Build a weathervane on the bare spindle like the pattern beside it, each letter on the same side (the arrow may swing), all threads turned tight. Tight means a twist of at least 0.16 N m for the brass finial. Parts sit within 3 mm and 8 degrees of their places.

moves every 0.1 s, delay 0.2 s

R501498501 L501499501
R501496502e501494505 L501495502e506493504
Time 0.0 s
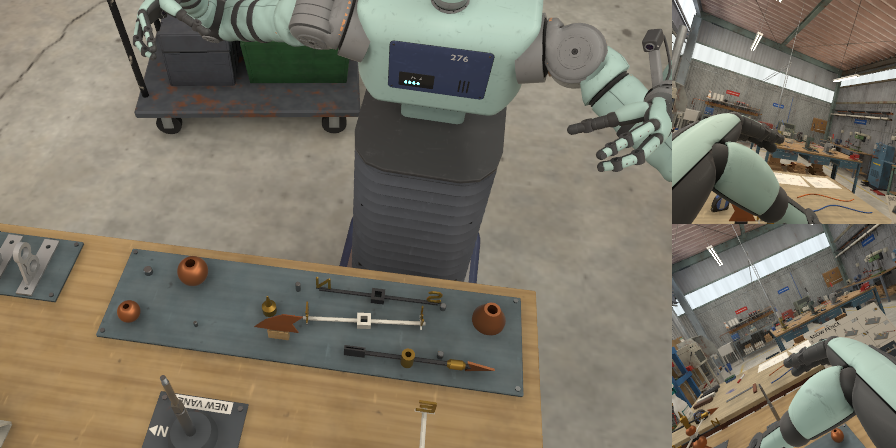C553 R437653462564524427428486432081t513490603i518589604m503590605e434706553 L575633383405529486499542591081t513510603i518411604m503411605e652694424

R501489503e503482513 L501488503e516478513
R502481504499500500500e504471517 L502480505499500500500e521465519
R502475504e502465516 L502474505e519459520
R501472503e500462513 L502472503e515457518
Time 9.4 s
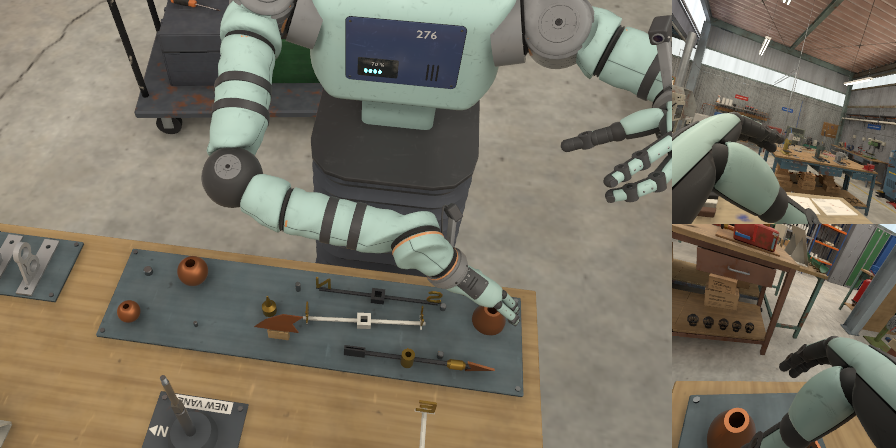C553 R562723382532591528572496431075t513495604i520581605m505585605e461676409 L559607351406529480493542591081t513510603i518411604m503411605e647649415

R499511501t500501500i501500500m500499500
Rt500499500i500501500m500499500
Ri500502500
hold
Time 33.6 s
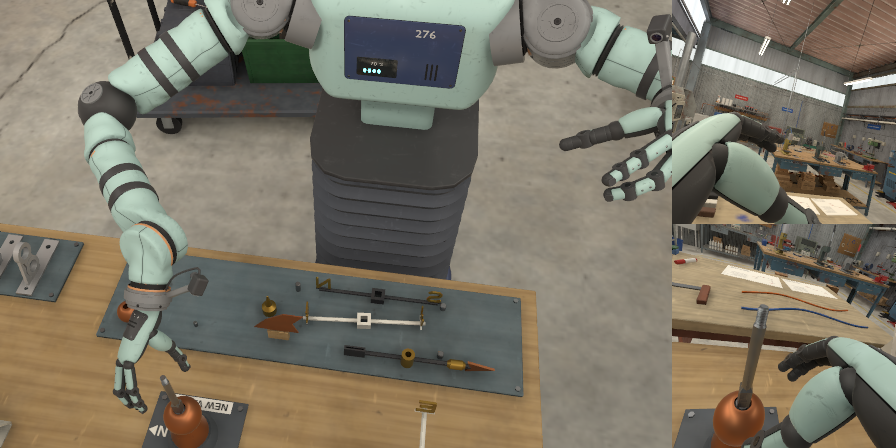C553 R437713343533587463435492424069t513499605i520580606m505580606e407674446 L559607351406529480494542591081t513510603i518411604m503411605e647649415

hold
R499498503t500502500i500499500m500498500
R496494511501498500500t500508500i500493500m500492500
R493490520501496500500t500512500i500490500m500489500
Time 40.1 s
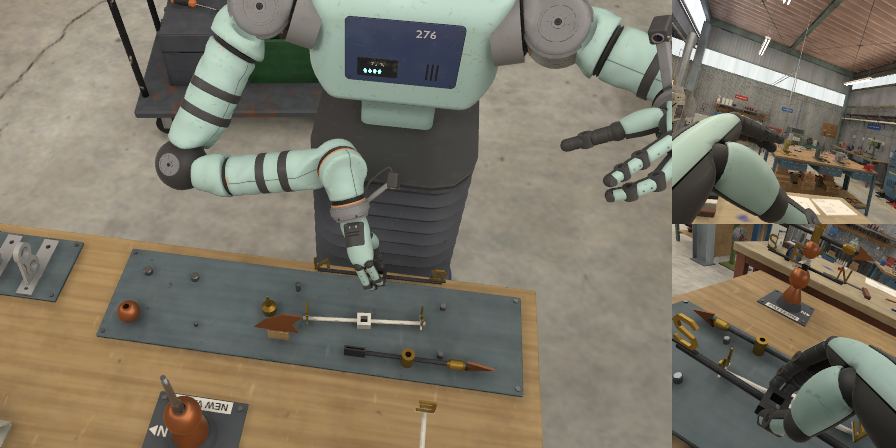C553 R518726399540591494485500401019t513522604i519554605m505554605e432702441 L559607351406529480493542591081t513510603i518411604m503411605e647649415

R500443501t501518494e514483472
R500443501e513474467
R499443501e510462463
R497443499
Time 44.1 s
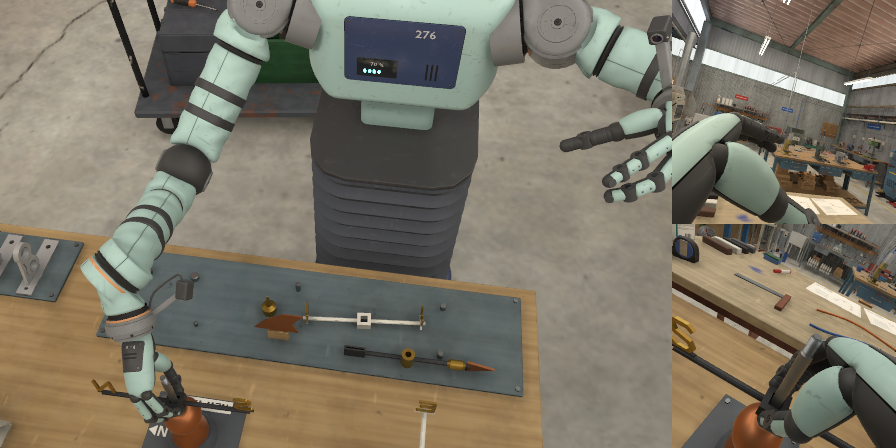C553 R442714337538592490484496401019t512522604i520554605m505554605e435698434 L559607351406529480494542591081t513510603i518411604m503411605e647649415

R500504502
hold
hold
hold
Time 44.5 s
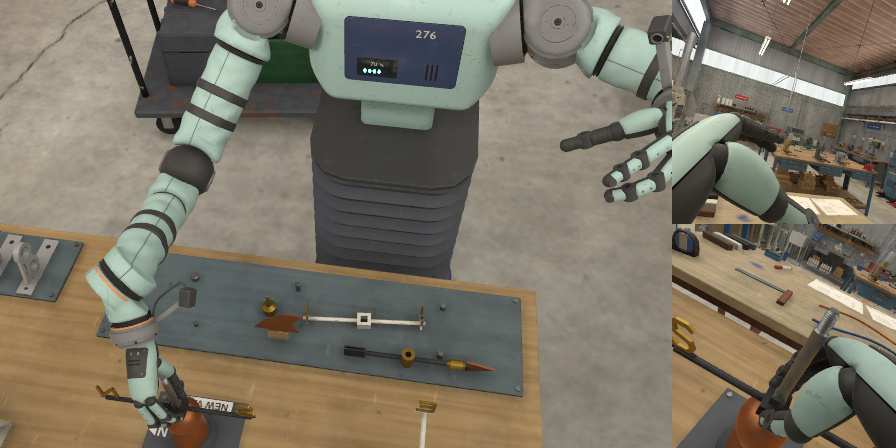C553 R442718337538592490484496401019t512523604i520554605m505554605e436699435 L559607351406529480494542591081t513510603i518411604m503411605e647649415

hold
Rt502517495i499493498
R500499501t501513497i499495499m500492497
R500499501500499500500t500505499i500498500m500497499
Rt499500500i500501500m500501500
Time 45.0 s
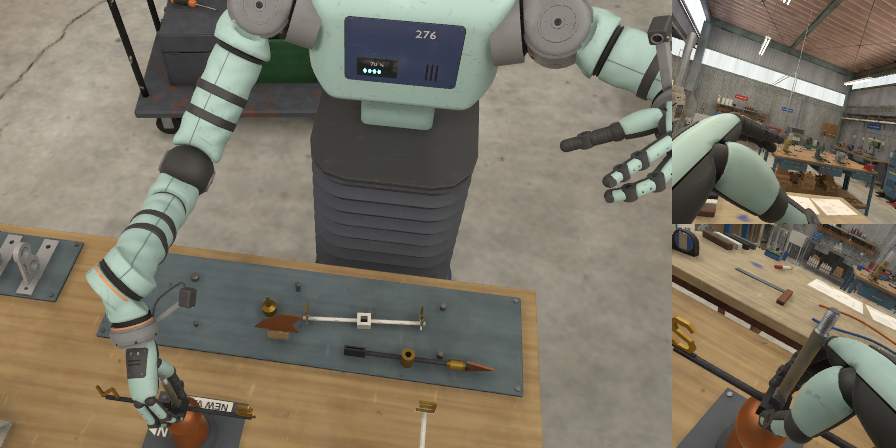C553 R442718337538592490484496401019t512523604i520554605m505554605e436699435 L559607351406529480494542591081t513510603i518411604m503411605e647649415

R500499501500499500500t500499500i500501500m500501500
R499496501500498500500t500498500i500502500m500502500
R495486502t500498500i500502500m500502500
R489474504t500495500i500506500m500507500
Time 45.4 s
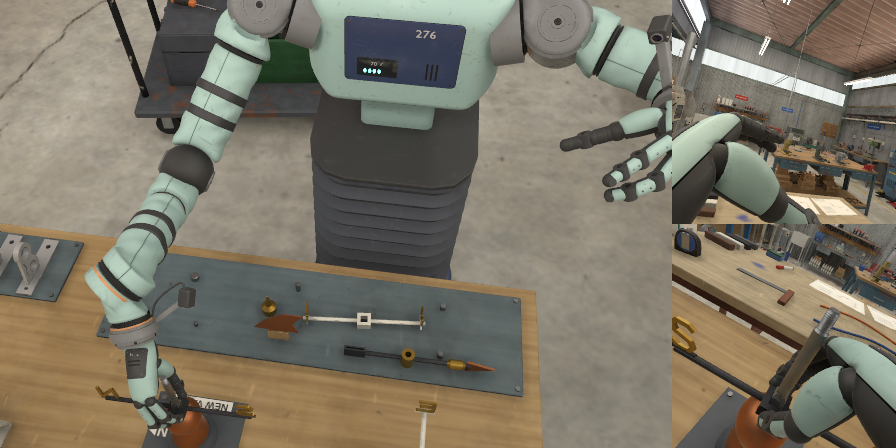C553 R442718337538592490485496401022t512521604i520556605m505555605e436699434 L559607351406529480494542591081t513510603i518411604m503411605e647649415

R484462507500496501500t500495500i500506500m500507500
R481455509500491502500t501496500i500505500
R480458511499484503500i500503500
R481464512499478504500
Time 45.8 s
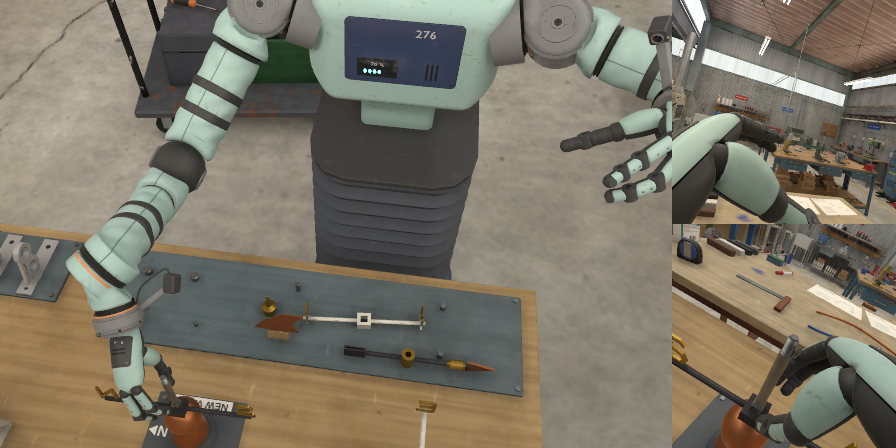C553 R438708338537592492488496401031t512517604i520561605m505561605e432695433 L559607351406529480494542591081t513510603i518411604m503411605e647649415

R487469512500475505500
R494474513499474506500e496475486
R503481514498474505500
R513487515498474505500
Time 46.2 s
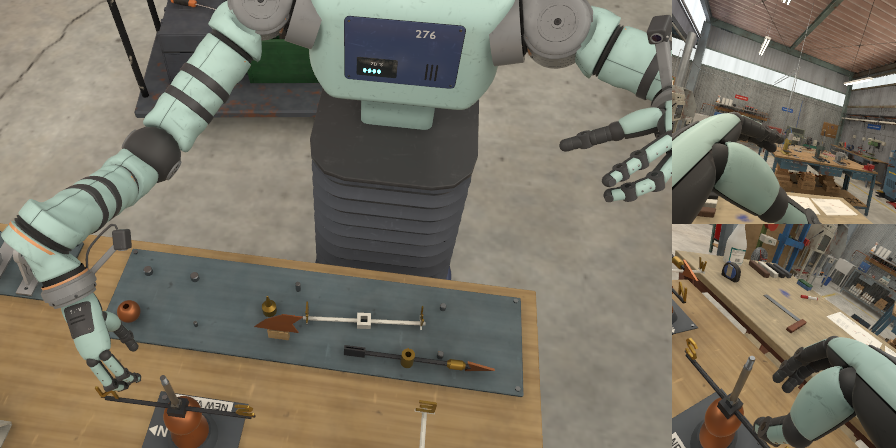C553 R430692343533595502519495402036t513515604i520563605m505563605e425683429 L559607351406529480494542591081t513510603i518411604m503411605e647649415

R524493516498474505500
R531498517497474504500
R535501517497474504500
R536501517497474504500
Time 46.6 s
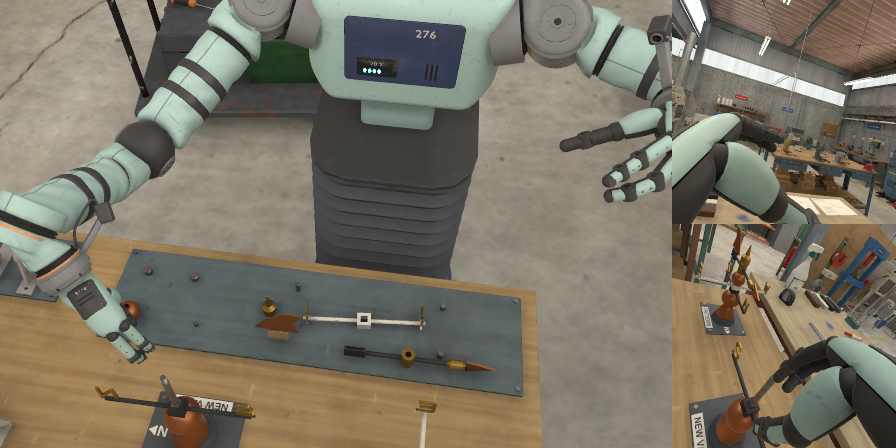C553 R435687349522597509556495418036t513515604i520563605m505563605e425678426 L559607351406529480494542591081t513510603i518411604m503411605e647649415

R536501518497474503500
R537502518497473502500e511505494
R537503518496474502500e512506494
R536502518495474501500e511505495
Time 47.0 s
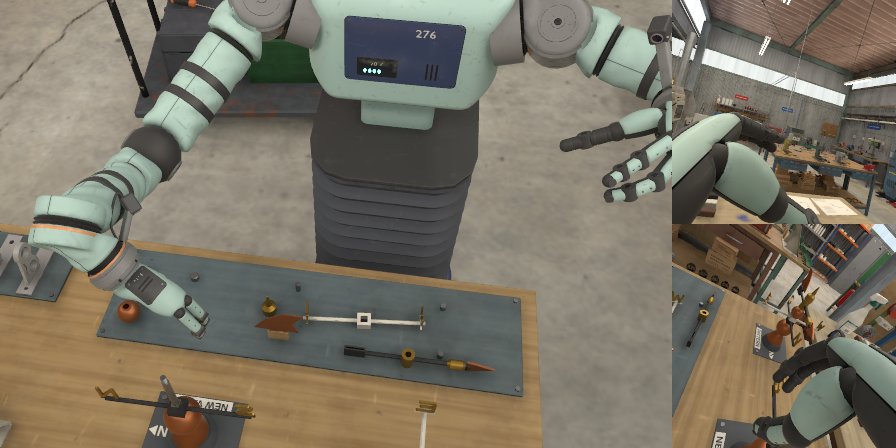C553 R450687357511599511584496446036t513515604i520563605m505563605e427680426 L559607351406529480494542591081t513510603i518411604m503411605e647649415

R536502518496474501500e512503494
R536502518496474501500
R535504518495474500500e508500495
R533506518495474499500e507500496
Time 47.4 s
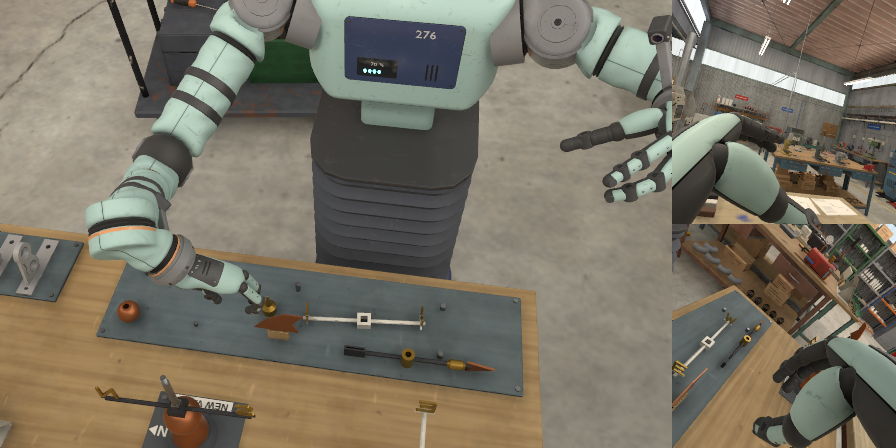C553 R466689364505600507599496484036t513515604i520563605m505563605e432682423 L559607351406529480494542591081t513510603i518411604m503411605e647649415

R531509518495474499500e507500496
R529513517496474498500e508502496
R526517517496474497500e508503497
R524520516495474497500e507503498
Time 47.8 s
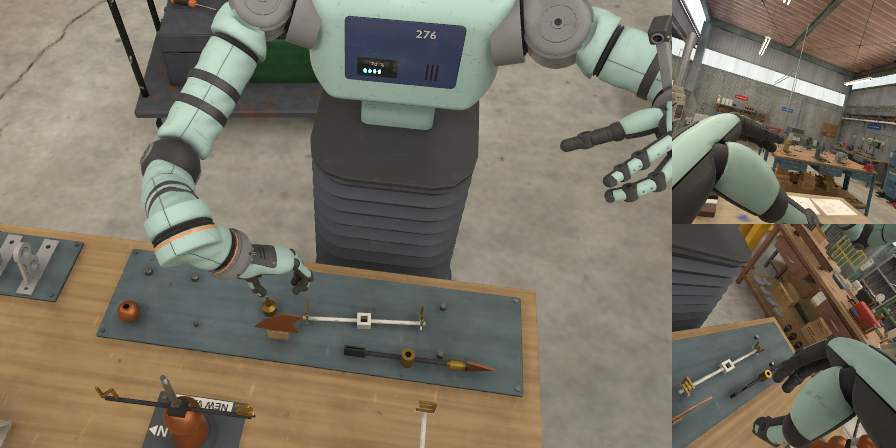C553 R481692371503600500597497525036t513515604i520563605m505563605e435683422 L559607351406529480493542591081t513510603i518411604m503411605e647649415

R521523516495474497500e509505498
R519526516496475497500e511507499
R519528515496475496500e512508499
R518528515496474496500e513508499
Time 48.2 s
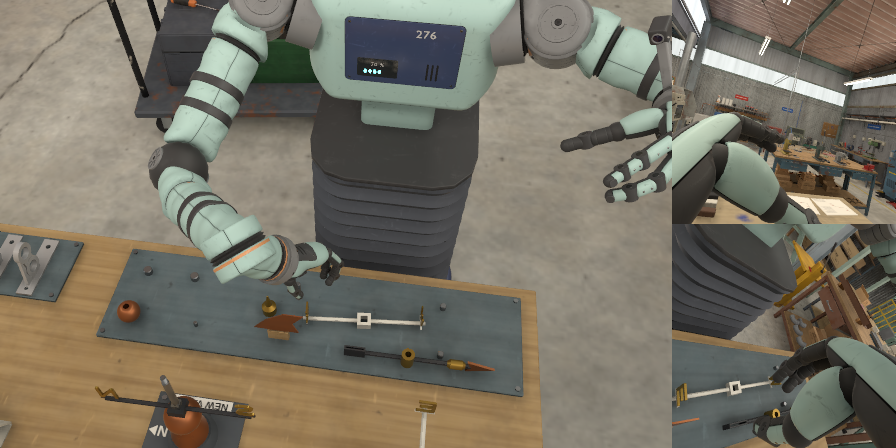C553 R492701377508600495579497561036t513515604i520563605m505563605e438684421 L559607351406529480493542591081t513510603i518411604m503411605e647649415

R517529515497474496500e513507498
R517529514496474496500e513505497
R516530512496474495500e516506497
R513530509497475495500e518504497
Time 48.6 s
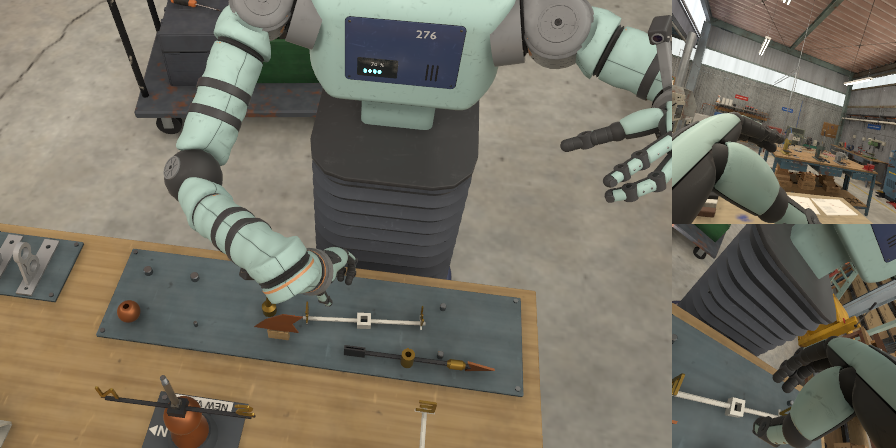C553 R500715383516599494549497587036t513515604i520563605m505563605e443688420 L559607351406529480493542591081t513510603i518411604m503411605e647649415

R510527505498479496500e517502496
R507521503498484497500e514500496
R503511502499491498500e508500497
hold
